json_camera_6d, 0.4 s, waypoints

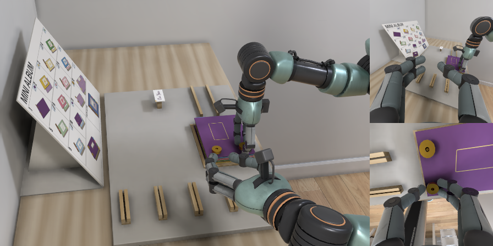R 148 55 1109, -3 81 59, -10 -59 80, 23, tips 0 -20 144, 12 20 146, -12 20 146. L 71 68 776, -46 -36 81, 89 -25 39, 23, tips 0 21 145, 12 -20 146, -12 -19 146. Base. Camera 1554, 3 -81 -59
{"right": {"position": [0.148, 0.055, 1.109], "rotation": [-0.995, 0.036, -0.098, -0.100, -0.591, 0.801], "gripper": 0.023, "thumb": [0.000, -0.020, 0.144], "index": [0.012, 0.020, 0.146], "middle": [-0.012, 0.020, 0.146]}, "left": {"position": [0.071, 0.068, 0.776], "rotation": [-0.062, -0.897, -0.437, 0.888, -0.250, 0.387], "gripper": 0.023, "thumb": [0.000, 0.021, 0.145], "index": [0.012, -0.020, 0.146], "middle": [-0.012, -0.019, 0.146]}, "base": [0.000, 0.000, 0.000]}

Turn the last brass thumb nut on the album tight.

{"right": {"position": [0.149, 0.053, 1.109], "rotation": [-0.524, 0.490, -0.697, -0.851, -0.332, 0.407], "gripper": 0.026, "thumb": [0.000, -0.022, 0.145], "index": [0.012, 0.021, 0.147], "middle": [-0.012, 0.020, 0.146]}, "left": {"position": [0.071, 0.069, 0.776], "rotation": [-0.062, -0.897, -0.437, 0.888, -0.250, 0.387], "gripper": 0.023, "thumb": [0.000, 0.021, 0.145], "index": [0.012, -0.020, 0.146], "middle": [-0.012, -0.019, 0.146]}, "base": [0.000, 0.000, 0.000]}
